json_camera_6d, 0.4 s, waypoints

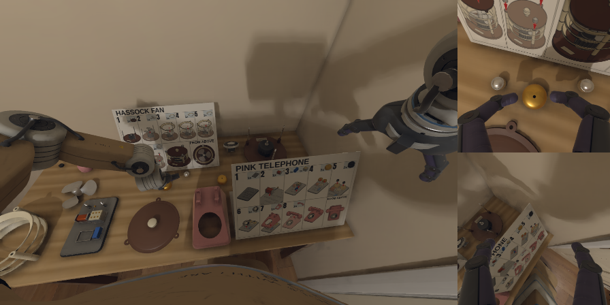R 297 -2 315, 40 29 87, 64 59 -49, 126, tips 0 -74 146, 0 74 147. L -285 130 714, -20 22 95, 91 -32 26, 48, tips 0 33 131, 0 -32 131. Base. Camera 1460, 0 -64 -77
{"right": {"position": [0.297, -0.002, 0.315], "rotation": [0.651, -0.757, -0.054, 0.642, 0.588, -0.492], "gripper": 0.126, "thumb": [0.000, -0.074, 0.146], "index": [0.000, 0.074, 0.147]}, "left": {"position": [-0.285, 0.130, 0.714], "rotation": [-0.365, -0.920, 0.141, 0.910, -0.320, 0.264], "gripper": 0.048, "thumb": [0.000, 0.033, 0.131], "index": [0.000, -0.032, 0.131]}, "base": [0.000, 0.000, 0.000]}

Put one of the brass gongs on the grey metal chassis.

{"right": {"position": [0.297, -0.002, 0.315], "rotation": [0.650, -0.758, -0.054, 0.642, 0.587, -0.493], "gripper": 0.126, "thumb": [0.000, -0.074, 0.146], "index": [0.000, 0.074, 0.147]}, "left": {"position": [-0.284, 0.148, 0.735], "rotation": [-0.365, -0.921, 0.141, 0.910, -0.320, 0.263], "gripper": 0.040, "thumb": [0.000, 0.029, 0.130], "index": [0.000, -0.028, 0.130]}, "base": [0.000, 0.000, 0.000]}
